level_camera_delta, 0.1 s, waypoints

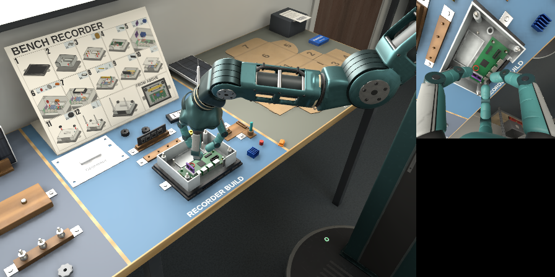R -12 603 661, 0 100 0, 74 0 -68, 31, tips 0 -36 150, 16 9 145, -15 9 146. Base. Camera 1486, 0 65 76, 100 -1 0

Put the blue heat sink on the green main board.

R545495528500500500506t500501499i505503505m495503505 B500500500
